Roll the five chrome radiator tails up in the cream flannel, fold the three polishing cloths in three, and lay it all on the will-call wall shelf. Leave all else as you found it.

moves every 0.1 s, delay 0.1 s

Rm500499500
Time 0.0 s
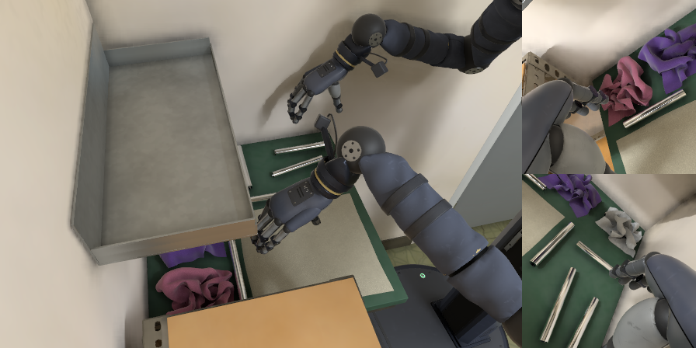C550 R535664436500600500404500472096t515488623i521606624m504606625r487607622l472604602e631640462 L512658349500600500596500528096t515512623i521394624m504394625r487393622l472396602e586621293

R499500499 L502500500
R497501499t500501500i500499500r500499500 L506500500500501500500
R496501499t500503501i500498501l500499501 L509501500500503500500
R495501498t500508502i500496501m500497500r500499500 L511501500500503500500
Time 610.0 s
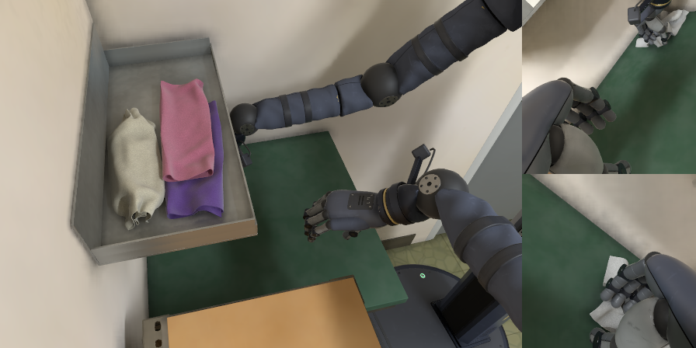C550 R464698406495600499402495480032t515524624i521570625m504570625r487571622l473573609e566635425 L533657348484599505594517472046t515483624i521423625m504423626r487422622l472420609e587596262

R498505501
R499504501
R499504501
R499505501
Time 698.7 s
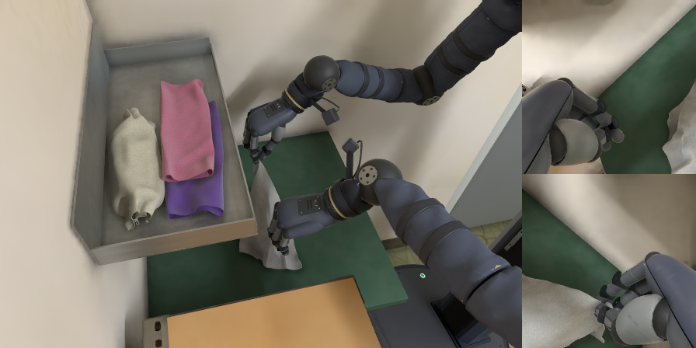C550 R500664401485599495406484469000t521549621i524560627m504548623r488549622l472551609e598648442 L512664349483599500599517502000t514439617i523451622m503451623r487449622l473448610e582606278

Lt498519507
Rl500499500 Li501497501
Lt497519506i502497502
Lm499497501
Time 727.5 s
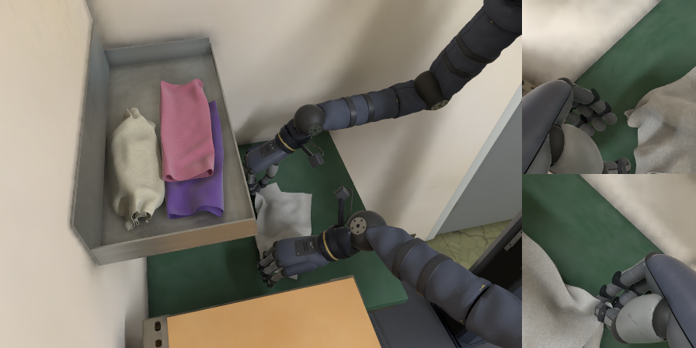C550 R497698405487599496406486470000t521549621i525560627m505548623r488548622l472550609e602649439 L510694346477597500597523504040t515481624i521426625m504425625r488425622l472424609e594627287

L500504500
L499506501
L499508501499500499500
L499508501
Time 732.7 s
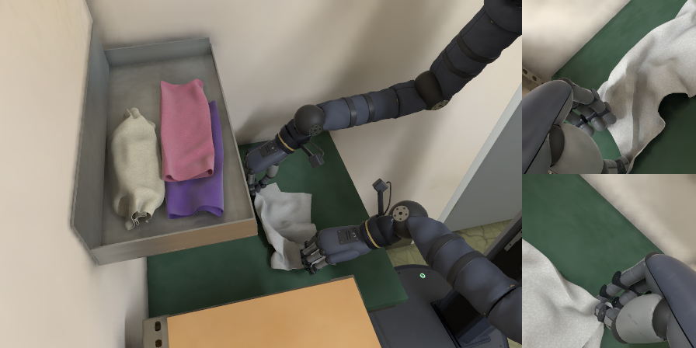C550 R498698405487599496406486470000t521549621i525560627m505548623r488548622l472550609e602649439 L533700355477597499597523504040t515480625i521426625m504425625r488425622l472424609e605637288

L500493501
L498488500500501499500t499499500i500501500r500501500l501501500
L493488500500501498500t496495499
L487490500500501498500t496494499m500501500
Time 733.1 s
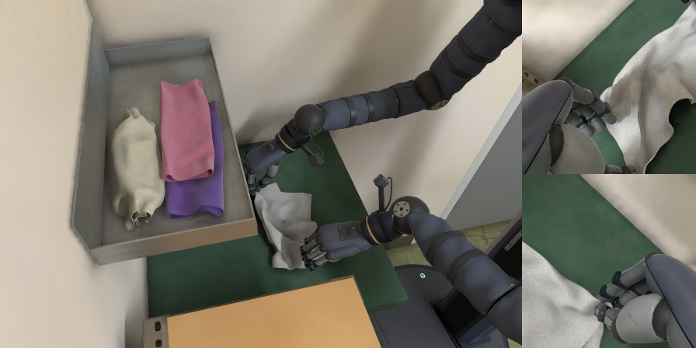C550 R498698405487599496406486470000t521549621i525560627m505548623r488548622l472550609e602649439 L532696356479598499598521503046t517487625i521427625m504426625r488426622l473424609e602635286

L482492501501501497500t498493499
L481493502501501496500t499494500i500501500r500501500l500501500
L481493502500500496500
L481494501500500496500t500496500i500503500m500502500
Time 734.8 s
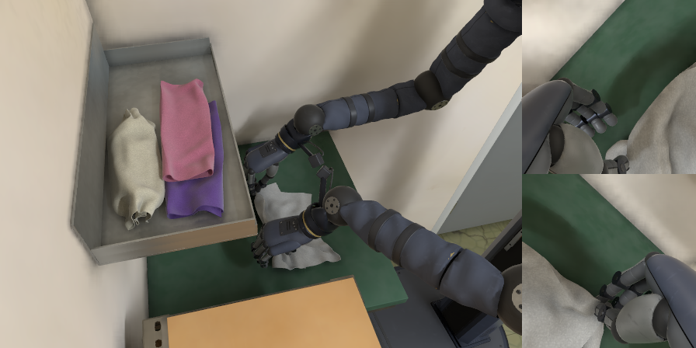C550 R498698405487599496406486470000t521549621i525560627m505548623r488548622l472550609e602649439 L508694357495600500600505500035t515478624i521428625m504428625r488427622l473425609e588625299

L501505499
L500507498
L500508498t500499500r500501500l500501500
L500509497
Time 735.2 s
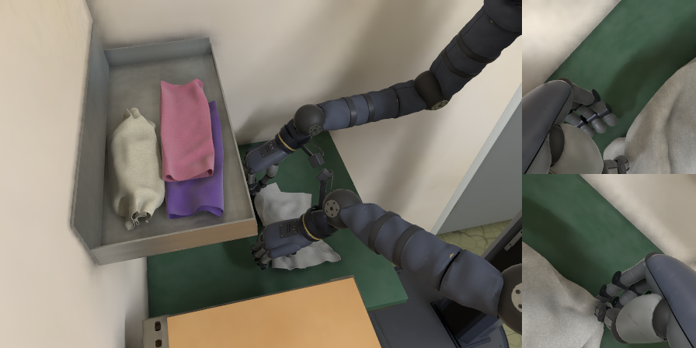C550 R497698405487599496406486470000t521549621i525560627m505548623r488548622l472550609e602649439 L508697357495600500600505500035t515478624i521428625m504428625r488427622l473425609e588625300

L500508497
L500506498500499500500
L500505498
L500503499
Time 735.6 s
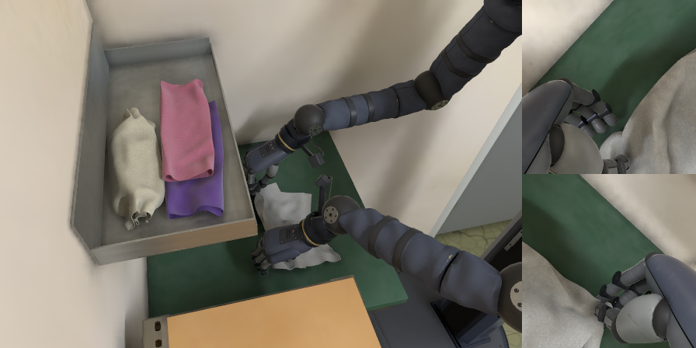C550 R497698405487599496406486470000t521549621i525560627m505548623r488548622l472550609e602649439 L508700356495600500600505501034t515477624i521428625m504428625r488428622l473426609e589626301

hold
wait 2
L500501500
L500502500
L500503500
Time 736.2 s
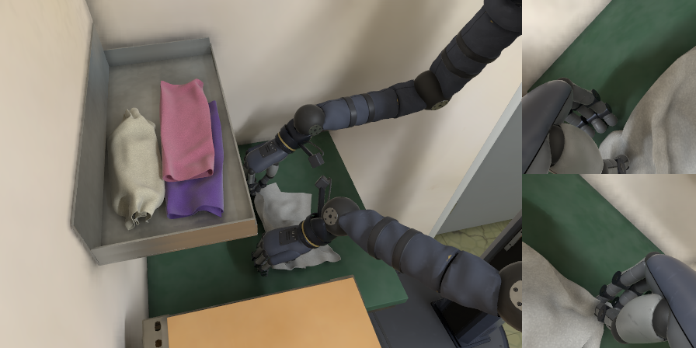C550 R497698405487599496406486470000t521549621i525560627m505548623r488548622l472550609e602649439 L508701355495600500600505501034t515477624i521428625m504428625r488428622l473426609e589626301

L500503500
L500504500
hold
L500503499t500501500
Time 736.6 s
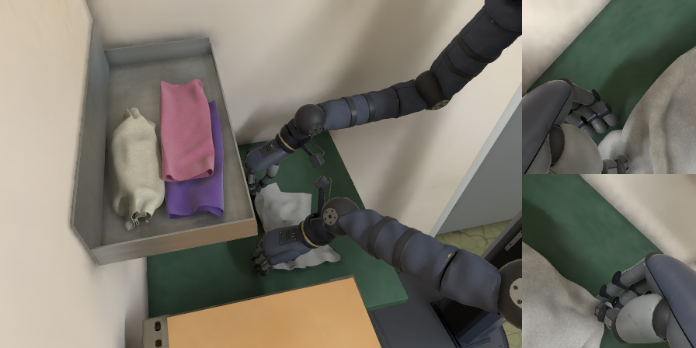C550 R498698405486599496406486470000t521549621i525560627m505548623r488548622l472550609e602649439 L508701356495600500600505501034t514477624i521428625m504428625r488428622l473426609e589626302

L500503499
Lt501501501
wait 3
Lt501498500i500503500m500503500r500503500l500503500
L501503500t501494499i500502500m500501500r500505500l500505500
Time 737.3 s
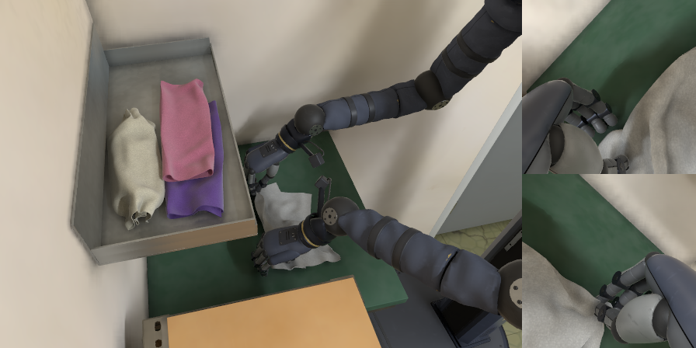C550 R498698405486599496406486470000t521549621i525560627m505548623r488548622l472550609e602649439 L508701356495600500600505501034t515477625i521428625m504428625r488428622l473426609e589626302

L502503500t500496500i500503500m500503500r500503500l500503500
L503503499t501494499m500501500r500504500l500504500
L502503499t502486497i500507499m500504499r500503500l500503500
L502503499t501496500i500505500m500505500r500503500l500503500
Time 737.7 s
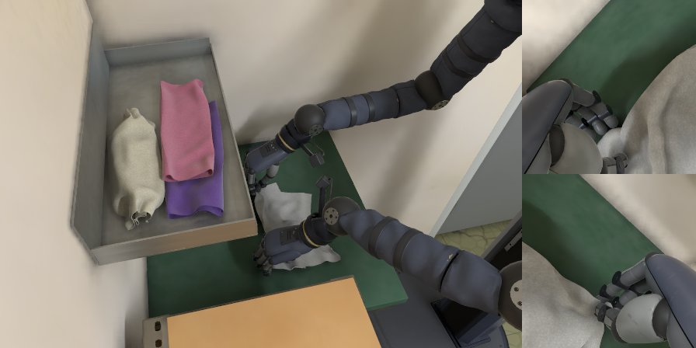C550 R498698405487599496406486470000t521549621i525560627m505548623r488548622l472550609e602649439 L509701356495600500600505501028t514474624i521431625m504431625r488432622l473430609e590627301

L502503499i500504500r500504500l500504500
L502502499t500500502i500503501m500504501
L503503499t500497499i500503499m500501499r500504500l500504500
Lt502483494i500511497m501505498r500504500l500504500
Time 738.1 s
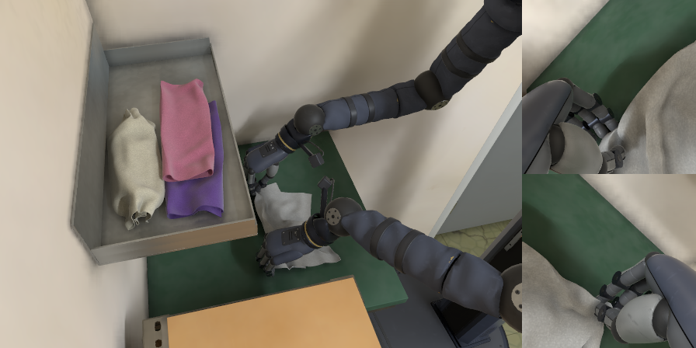C550 R498698405487599496406486470000t521549621i525560627m505548623r488548622l472550609e602649439 L510701356495600500600505501016t515467624i521437625m504436625r488437622l472435609e590627301

L503504499t503472487i499517493m501509496r500505500l500505500
Lt503473487i499516494m501510497
L502501500t503479490
L502502500r500501500l500501500
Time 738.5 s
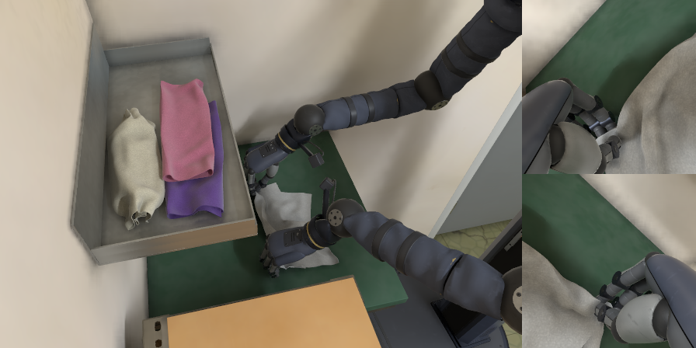C550 R497698405487599496406486470000t521549621i525560627m505548623r488548622l472550609e602649439 L511702356495600500600505501000t516456620i521443624m505442623r488442622l472440609e591628300

L502503500t503479489i499515494m500506498r500502500l500502500
L502503500t503478489i499516494
Li500517494m500507498r500502500l500502500
Lm500507497
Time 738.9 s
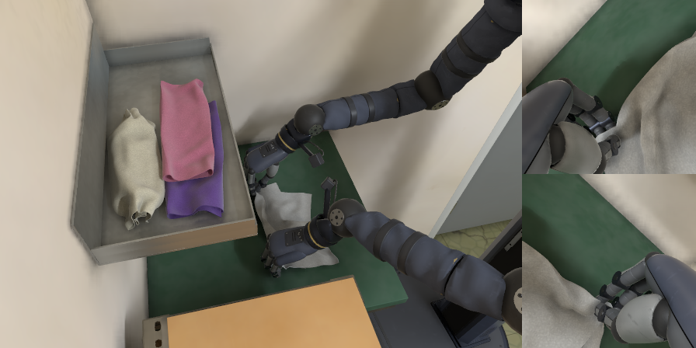C550 R498698405487599496406486470000t521549621i525560627m505548623r488548622l472550609e602649439 L511702356494600500600506501000t516455620i520442624m504442624r488444622l472442609e591628300

Lt503478488i500518493m500508497r500502500l500502500
L502504501t503477488i498518493m500508497
Lr500502500
Li497519493m501507497l500501500
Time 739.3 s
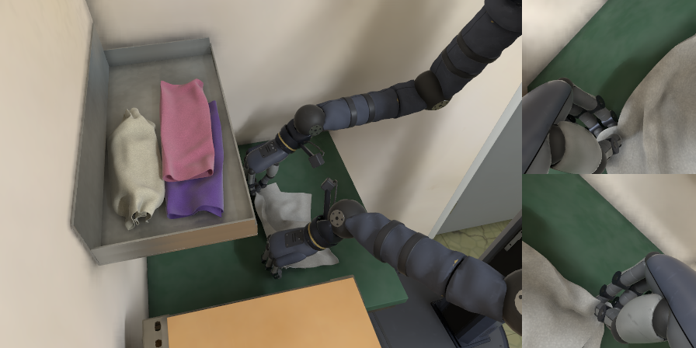C550 R498698404487599496406486470000t521549621i525560627m505548623r488548622l472550609e602649439 L511702355494600500600506501000t517455621i523442625m504444624r488446622l472444609e591628300

Lt502476488m501508497l500501500
Lt502476487r500501500
Li497520492l501501500
R499499500 L501502502t502475486m501509496r500502500l501502500
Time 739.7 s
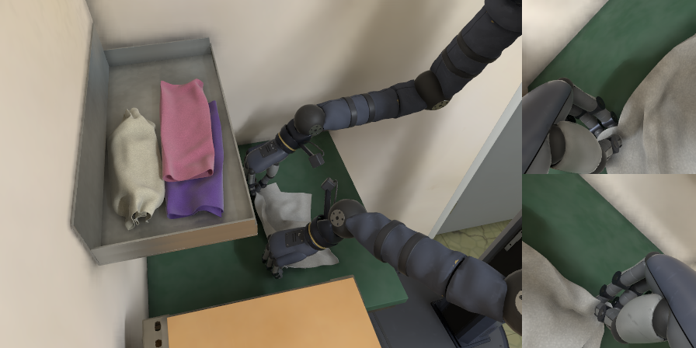C550 R498698404486599496406486470000t521549621i525560627m505548623r488548622l472550609e602649439 L511702355494600500600506501000t517455621i523443626m504444625r488448622l472446609e591628300

R500496500 L501499502500501499500
R500494500 L501494502500502500500l500501500
R501492500 L500489501t502474486
R501490499 L499485500499501501500i496520491
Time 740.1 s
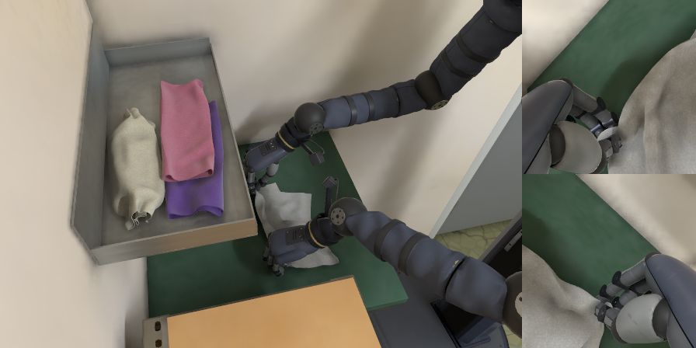C550 R498696405487599496406486470000t521549621i525560627m505548623r488548622l472550609e602649439 L511700356494600500600506500000t517455622i523443626m505445625r488449622l473447609e591628299

R501488499500501500500 L499484499499501502500
R501486499 L499482500i498521491
R500484499 L499481500501501501500
R500482499 L499481499
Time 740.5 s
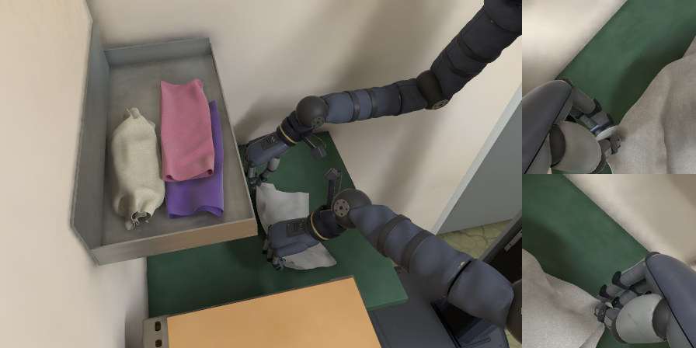C550 R498690404487599496405486471000t521549621i525560627m505548623r488548622l472550609e602649440 L511692356492600500600508498000t518454621i522442626m505446624r488450622l473447609e590626295

R500481499499499500500 L499481498500500501500m500508496r500501500l500501500
R500482499 L499480499500500501500e495492492
R500482499 L499481499500500501500t501475486
R500481499 L499481499500501501500
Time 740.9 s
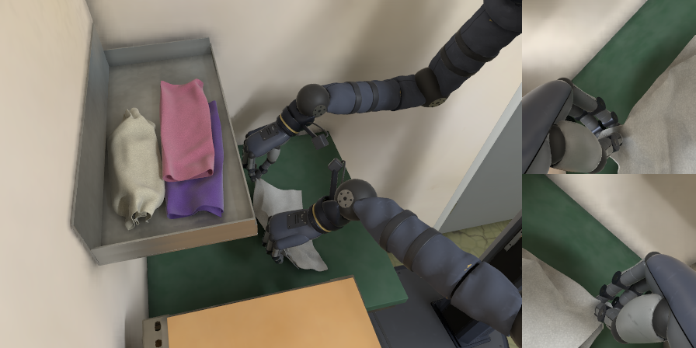C550 R498682404486599495406486471000t521549621i525560627m505548623r488548622l472550609e601649441 L510684355490600500600510498000t519453621i523442626m504448623r488450622l472448609e589624292

R500481499 L500481499500501501500
R500482499 L500481499500500501500
R500482499500499501500 L499481499500500501500
R500481499e496500499 L499481499500500501500
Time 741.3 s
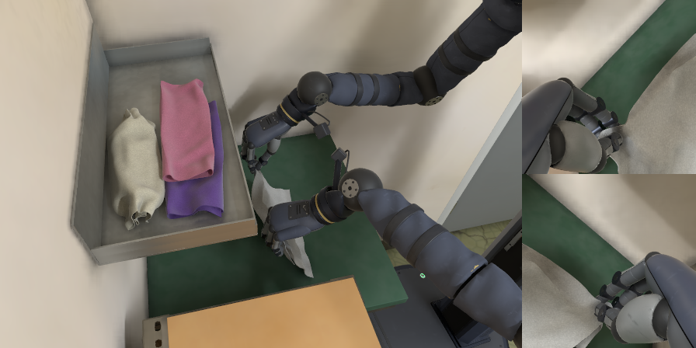C550 R498674403486599495406486470000t521549621i525560627m505548623r488548622l472550609e600648442 L510676355489599500599511497000t519453621i524442626m504448623r488450622l473448609e588622289

R500481499 L500481499500500501500
R500483499 L500482499500501501500e496492494
R500484499 L499483499500501501500e496491495
R500486499 L499486499500500501500e497494496
